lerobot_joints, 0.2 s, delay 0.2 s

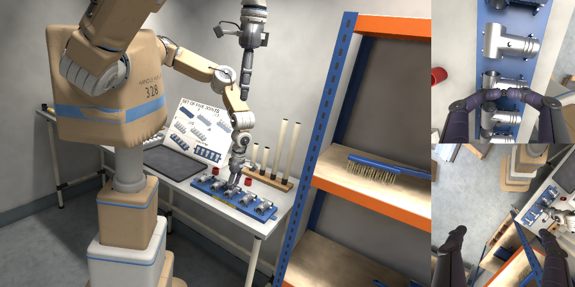R joints 149 12 -121 86 -84 57 61, 364 -189 541, 0 0 -100, 0 100 0, 126, tips 0 -74 146, 0 74 147. L joints 77 1 -127 62 -51 4 -137, 404 139 48, 0 0 -100, -40 -92 0, 6, tips 0 13 130, 0 -10 130. Torso joints 698. Base. Camera 324 -867 670, -2 92 -39, 99 6 10
{"right_j1.pos": 149.1, "right_j2.pos": 11.9, "right_j3.pos": -120.6, "right_j4.pos": 86.4, "right_j5.pos": -83.8, "right_j6.pos": 57.5, "right_j7.pos": 61.2, "right_grip.pos": 100, "right_thumb_x.pos": 0.0, "right_thumb_y.pos": -74.4, "right_thumb_z.pos": 146.1, "right_index_x.pos": 0.0, "right_index_y.pos": 73.7, "right_index_z.pos": 146.7, "left_j1.pos": 76.8, "left_j2.pos": 1.1, "left_j3.pos": -127.2, "left_j4.pos": 61.8, "left_j5.pos": -50.8, "left_j6.pos": 4.4, "left_j7.pos": -136.7, "left_grip.pos": 5, "left_thumb_x.pos": 0.0, "left_thumb_y.pos": 12.7, "left_thumb_z.pos": 129.7, "left_index_x.pos": 0.0, "left_index_y.pos": -10.3, "left_index_z.pos": 130.1, "t1.pos": 698.2, "forward.pos": 0.0, "left.pos": 0.0, "turn_left.pos": 0.0}

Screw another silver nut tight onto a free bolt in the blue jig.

{"right_j1.pos": 149.1, "right_j2.pos": 11.9, "right_j3.pos": -120.6, "right_j4.pos": 86.4, "right_j5.pos": -83.8, "right_j6.pos": 57.5, "right_j7.pos": 61.2, "right_grip.pos": 100, "right_thumb_x.pos": 0.0, "right_thumb_y.pos": -74.4, "right_thumb_z.pos": 146.1, "right_index_x.pos": 0.0, "right_index_y.pos": 73.6, "right_index_z.pos": 146.8, "left_j1.pos": 72.1, "left_j2.pos": 4.1, "left_j3.pos": -114.2, "left_j4.pos": 59.1, "left_j5.pos": -59.3, "left_j6.pos": -3.0, "left_j7.pos": -100.0, "left_grip.pos": 13, "left_thumb_x.pos": 0.0, "left_thumb_y.pos": 17.7, "left_thumb_z.pos": 129.7, "left_index_x.pos": 0.0, "left_index_y.pos": -16.1, "left_index_z.pos": 129.9, "t1.pos": 698.2, "forward.pos": 0.3, "left.pos": 0.0, "turn_left.pos": 0.0}
